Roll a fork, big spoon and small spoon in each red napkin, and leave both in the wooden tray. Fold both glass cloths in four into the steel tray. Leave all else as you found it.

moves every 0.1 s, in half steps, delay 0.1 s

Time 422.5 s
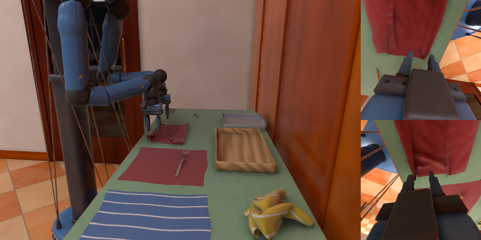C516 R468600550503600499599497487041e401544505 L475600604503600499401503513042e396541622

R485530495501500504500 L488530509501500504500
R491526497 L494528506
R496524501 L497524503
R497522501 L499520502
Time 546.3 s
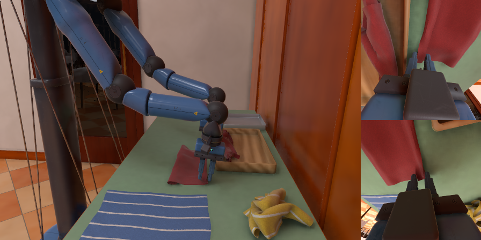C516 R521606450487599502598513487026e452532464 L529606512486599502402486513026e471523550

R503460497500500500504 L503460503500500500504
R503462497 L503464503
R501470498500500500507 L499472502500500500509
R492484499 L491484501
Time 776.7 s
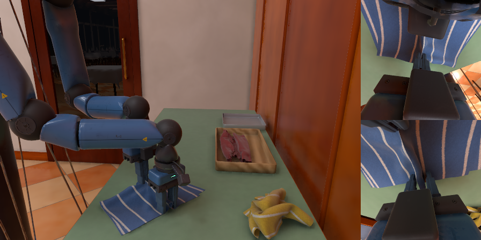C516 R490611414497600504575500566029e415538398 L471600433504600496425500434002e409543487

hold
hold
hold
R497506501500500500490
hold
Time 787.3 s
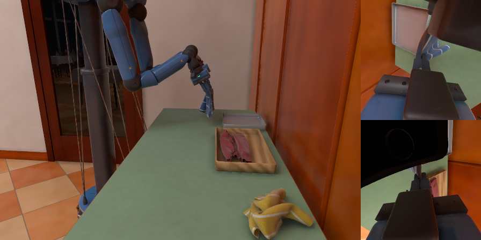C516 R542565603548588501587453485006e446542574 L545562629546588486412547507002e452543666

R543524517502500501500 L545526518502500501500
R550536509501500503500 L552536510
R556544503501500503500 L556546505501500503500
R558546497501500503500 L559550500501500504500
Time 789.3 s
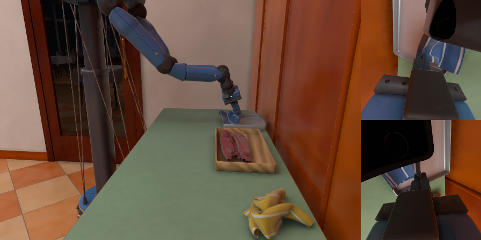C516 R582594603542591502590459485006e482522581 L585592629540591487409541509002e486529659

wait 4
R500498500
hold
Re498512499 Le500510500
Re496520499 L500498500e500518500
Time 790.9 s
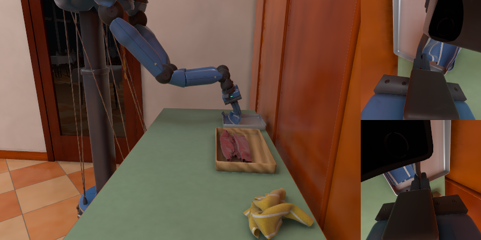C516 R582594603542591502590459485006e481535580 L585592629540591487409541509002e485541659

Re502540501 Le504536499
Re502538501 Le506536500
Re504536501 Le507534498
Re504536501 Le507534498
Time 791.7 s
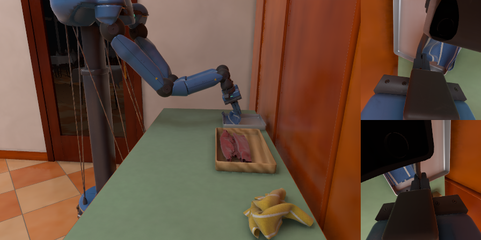C516 R582593603542591502590459485006e482554581 L585591629540591487409541509002e488559658

Re508532503 Le511532498
Re508532503 Le511530498
Re509530503 L500500500e511530498
Re509530503 Le511530498
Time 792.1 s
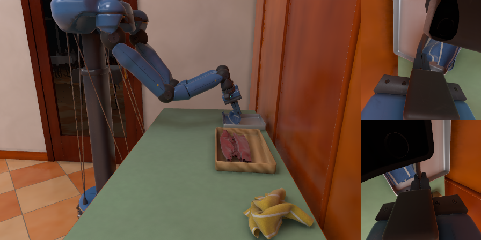C516 R582593603542591502590459485006e483562581 L585591629540591487409541509002e490566657

Re508526503 Le511524498
Re506518502 L500500500e509518499
R500500500e504512501 Le506512500
Re504510501 Le504510499
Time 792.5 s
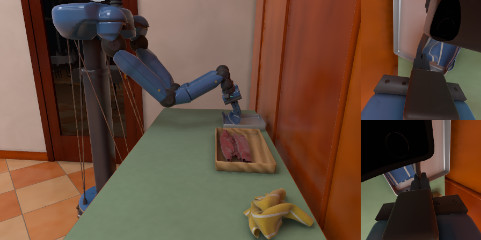C516 R582593603542591502590459485006e485566582 L585592629540591487409541509002e492571657

hold
hold
hold
hold
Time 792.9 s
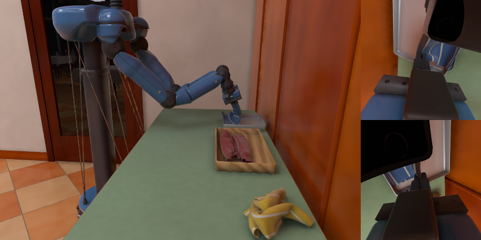C516 R582593603542591502590459485006e485567582 L585592629540591487409541509002e492571657

R511508498501500503500 L513508498499500502500
R525516496 L527516497499500504500
R536522494501500504500 L537522496501500504500
R544526494500500506500 L542526494501500504500
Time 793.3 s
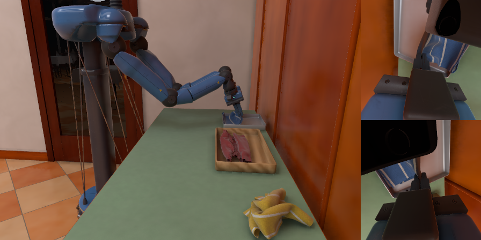C516 R586596602540592503591461485006e487565581 L589594629538592487408539508002e495569656

R542524494501500504500 L542524494501500504500
R538522494501500504500 L538522494501502504500
R534520495502500505500 L534520495501502504500
R531518496502500505500 L531520496501500504500
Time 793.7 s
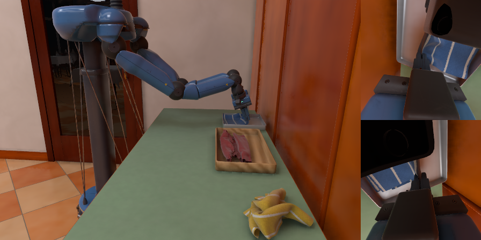C516 R595602601536593503592465485006e495556582 L599600627534593487407535509002e502562655

R527520497501500504500 L529520495501500504500
R525518496501500504500 L527520497501500504500
R522514497 L520516498
R515508499501500503500 L513510498501500503500
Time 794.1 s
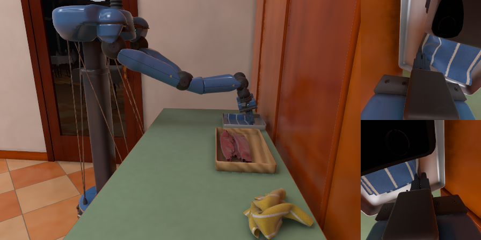C516 R601606600532595504594469484006e504543582 L605604626530595487405531509002e509553654

R506504500e513468500 L507504498
Re500498500
hold
hold
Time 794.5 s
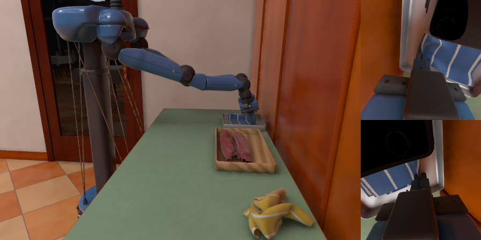C516 R603607600531595504594470484006e507535582 L606605626529595488405530509002e512550653

hold
R500500500500500500505 L500504500500500500510
R500500500500500500516 L500504500500500500520
R501500498 L500504500
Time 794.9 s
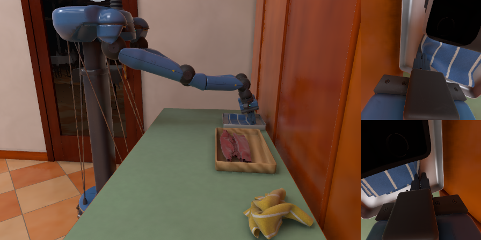C516 R603607600531595504594470484014e508535582 L606606626529595488405530509004e512550653

L502504501
R504498499499500497500 L506500500499500497500
R509494499e514460503 L511496500
R513490498499500496500 L513492500499500496500
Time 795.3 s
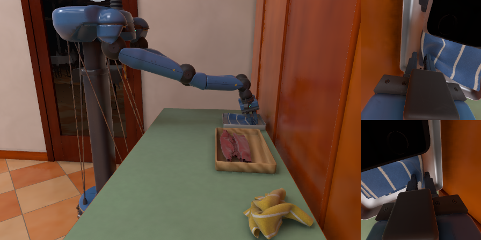C516 R604607600532595504594469485022e509531582 L608606626530594487406531509022e513549653

R514484496500500494500 L515490499500500494500
R513486498500500494500 L513488498498500493500
R513482498499500491500 L511482498499500491500
R511478498499502491500 L510480501499498491500
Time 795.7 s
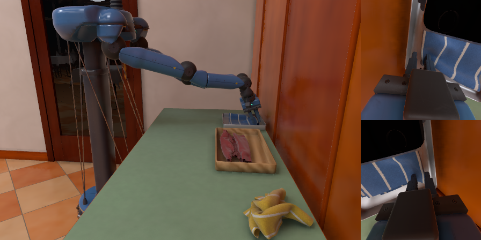C516 R607603599538593504592463485022e508533582 L611604626535593487407537509022e513549653

R505476498499502491500 L506478500499498491500
R498468499498500493500 L497470503499500491500
R488466498498500495500 L488464504500500494500
R484464498499500496500 L487462506499500496500
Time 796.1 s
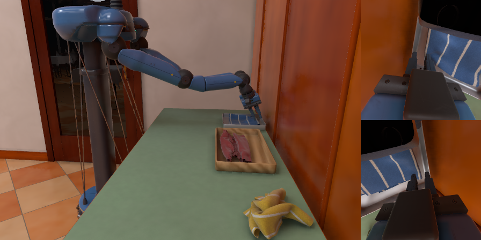C516 R607597599543590502589458485022e504543581 L611597627541590487410542508022e509553654

R484470498499500496500 L488466504499500497500
R492484499 L492482504
R498496499 L498494499
hold
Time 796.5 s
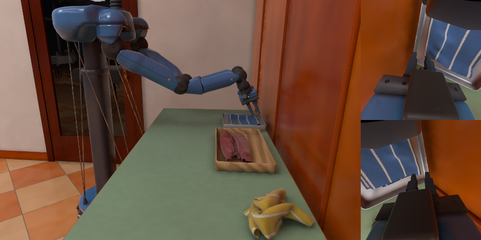C516 R605593598545590502589456485022e501548581 L609593627542590486410543508022e508555655

L500500500
R496498499 L496500501500500500511
R485496495 L480502502504500508500
R472496490499500502506 L461506503507502517521
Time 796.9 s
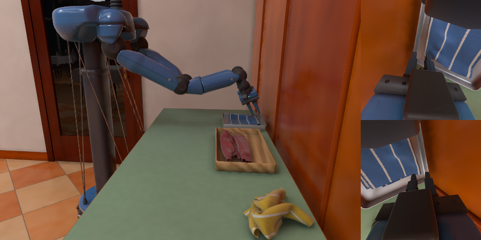C516 R604592598544590502589456485022e501548581 L608593627541590486410542508022e508556655

R460496486497500503500 L446508504510502527500
R452494481495500502500 L435512505512502532528
R443492480 L432514506512502532500
R440492479497500503503 L435516505510500531509
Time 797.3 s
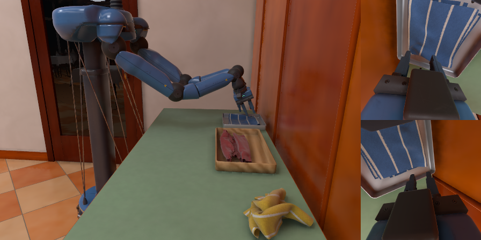C516 R595591595543590500589457486028e495557580 L596595628522597493403523512052e508555653

R438492478494500504500 L450516504509500529500
R440492477495500502500 L467518503507500522500
R443494480495500502500 L483520505504500514500
R449494482497500503504 L493524508501500509500
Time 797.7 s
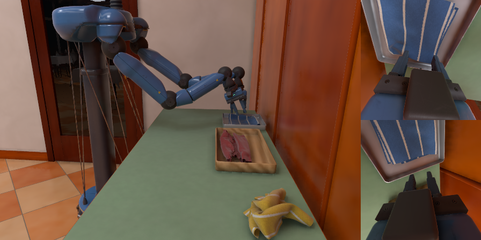C516 R580589589542591496590458487032e484569577 L586600629503600499401503513062e509554652

R460494486497500503500 L500526511501500504500
R470496489 L502526513501500503500
L504526514
R496500499 L502526513
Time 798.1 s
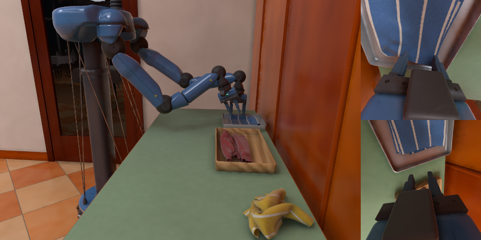C516 R573588587541591495590459488036e481572576 L586605632500600500401500513062e509553653

L500520511
L501516509
hold
L499500502
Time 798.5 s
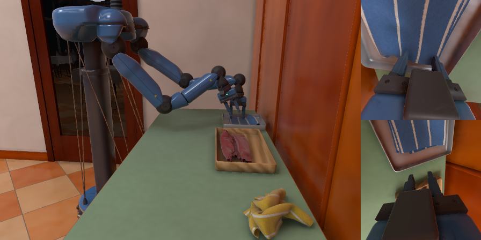C516 R573588587540591495591459488036e480572576 L586609634500600500401500513062e509554654

L499492502499500497500
L499482504499500496500
L497470503499500491500
L494460504498500489500
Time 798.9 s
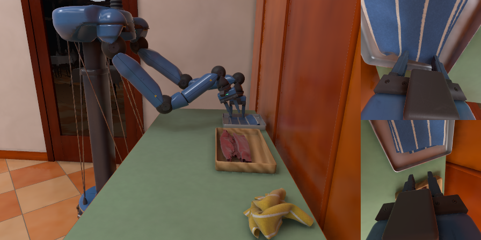C516 R573589587540591495591459488036e480572576 L586606635504600499401504513062e507557655

L492456504498500487500
L490456503498500482489
L478456501498500476500
L465456498497500471478
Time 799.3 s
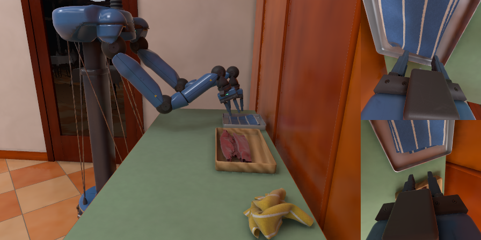C516 R573589587540591495591459488036e480572576 L583596635519598497403519513052e500565656

L460460494496500469500
L461468495495500473500
L475482498497500484500
hold
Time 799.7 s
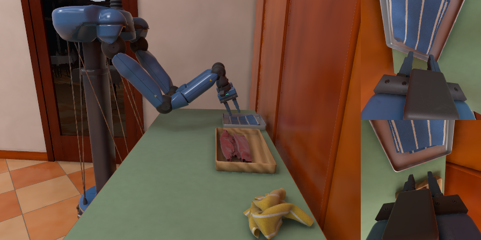C516 R573588587540591495591459488036e480572576 L576589635537593494408537512040e488575657

L501500498
hold
hold
hold
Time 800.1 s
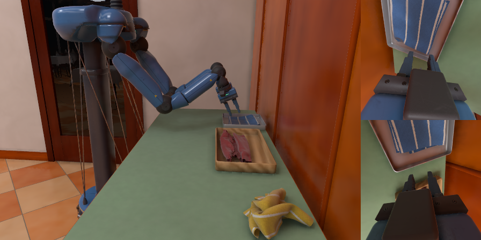C516 R573589587540591495591459488036e480572576 L576589634537593495408537512040e488575657

R498498499
R498498499
L501500498
hold
hold
